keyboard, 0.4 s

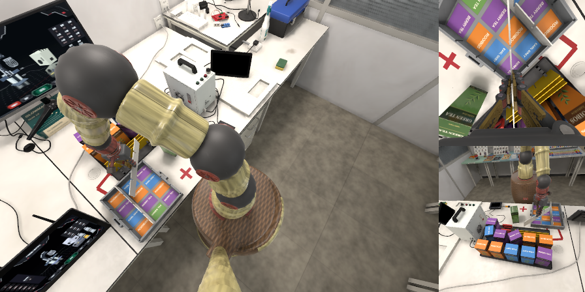R -424 814 304, -1 100 3, -99 -1 -12, 2. Base. Camera 955, 0 89 45, 100 -1 0

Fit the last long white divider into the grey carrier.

> d35 r4 s60 q32 x2
